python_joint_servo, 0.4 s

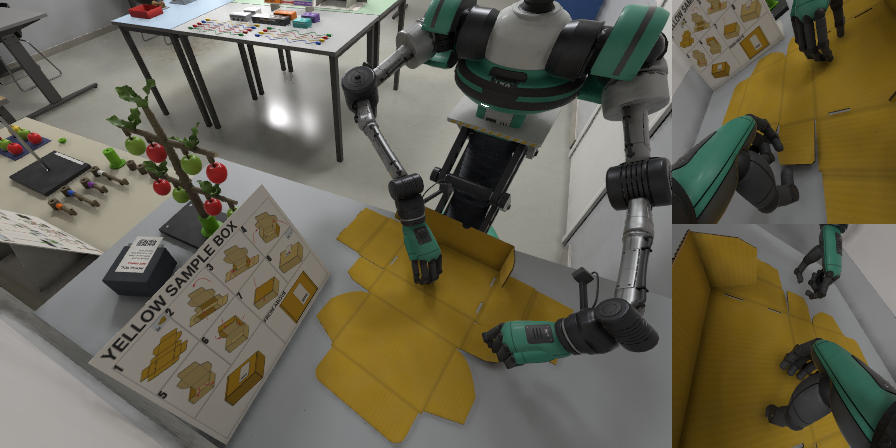R joints 77 25 -93 81 73 -39 0, 534 36 798, 1 0 -100, 52 85 0, 52, tips 15 14 125, 21 82 126, 4 80 125, -12 81 121, -28 83 109. L joints 60 27 -29 43 72 -76 -70, 629 274 814, -1 2 -100, -44 90 2, 14, tips 17 -26 106, 17 -68 108, 6 -43 74, -10 -40 66, -22 -39 60. Torso joints 252. Base. Camera 1005 168 1497, -49 -44 -75, -61 79 -6
right.servo_j([1.350, 0.435, -1.630, 1.420, 1.283, -0.683, 0.008])
right.gripper.move(0.052)
right.move_thumb(0.015, 0.014, 0.125)
right.move_index(0.021, 0.082, 0.126)
right.move_middle(0.004, 0.080, 0.125)
right.move_ring(-0.012, 0.081, 0.121)
right.move_little(-0.028, 0.083, 0.109)
left.servo_j([1.046, 0.472, -0.512, 0.757, 1.260, -1.330, -1.220])
left.gripper.move(0.014)
left.move_thumb(0.017, -0.026, 0.106)
left.move_index(0.017, -0.068, 0.108)
left.move_middle(0.006, -0.043, 0.074)
left.move_ring(-0.010, -0.040, 0.066)
left.move_little(-0.022, -0.039, 0.060)
torso.move(0.252)
base.move(0.000, 0.000, 0.000)

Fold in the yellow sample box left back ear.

right.servo_j([1.330, 0.437, -1.639, 1.407, 1.277, -0.663, -0.003])
right.gripper.move(0.061)
right.move_thumb(0.016, 0.006, 0.125)
right.move_index(0.021, 0.083, 0.126)
right.move_middle(0.004, 0.080, 0.126)
left.servo_j([1.006, 0.445, -0.352, 0.572, 1.447, -1.285, -1.515])
left.move_thumb(0.017, -0.026, 0.107)
left.move_index(0.017, -0.067, 0.107)
left.move_little(-0.021, -0.039, 0.059)
